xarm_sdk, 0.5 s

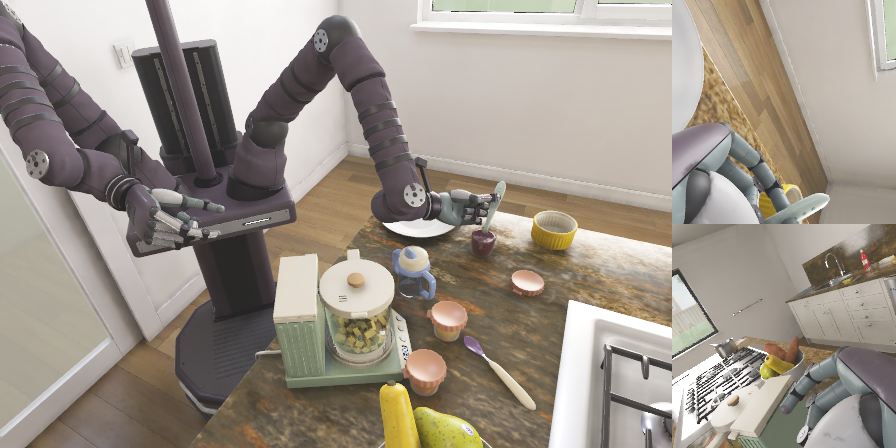R 531 39 224, 14 90 -41, 99 -11 9, 47, tips 15 -2 140, 15 85 141, 7 35 80, -9 32 70, -22 32 63. L 511 635 106, 52 84 15, 61 -49 63, 0, tips 18 -32 121, 17 -49 124, 7 -37 65, -10 -37 57, -23 -35 52. Camera 1159 102 627, -79 19 -59, 28 96 -7
right.set_servo_cartesian([531.3, 39.3, 224.5, 167.6, -65.0, 94.7])
right.set_gripper_position(349)
right.move_thumb(15.2, -1.8, 139.7)
right.move_index(15.0, 85.4, 140.6)
right.move_middle(6.6, 34.7, 79.5)
right.move_ring(-9.0, 31.9, 70.3)
right.move_little(-22.4, 31.8, 62.6)
left.set_servo_cartesian([511.3, 634.6, 106.5, 76.8, -49.6, 158.4])
left.set_gripper_position(0)
left.move_thumb(17.9, -31.9, 121.2)
left.move_index(17.1, -49.3, 123.7)
left.move_middle(7.2, -37.3, 65.1)
left.move_ring(-9.7, -36.9, 57.3)
left.move_little(-23.2, -35.5, 51.9)

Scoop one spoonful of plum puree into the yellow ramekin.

right.set_servo_cartesian([531.5, 39.3, 224.4, 167.6, -64.9, 94.7])
right.set_gripper_position(351)
right.move_thumb(15.2, -1.7, 139.8)
right.move_index(15.1, 85.7, 140.7)
right.move_middle(6.6, 34.7, 79.6)
right.move_ring(-9.1, 32.3, 70.6)
right.move_little(-22.3, 32.1, 62.5)
left.set_servo_cartesian([504.7, 646.9, 93.0, 85.3, -35.7, 151.6])
left.move_thumb(18.3, -37.5, 119.5)
left.move_index(18.2, -43.0, 120.1)
left.move_middle(7.2, -37.4, 65.1)
left.move_ring(-9.7, -36.5, 57.7)
left.move_little(-23.2, -35.5, 51.8)
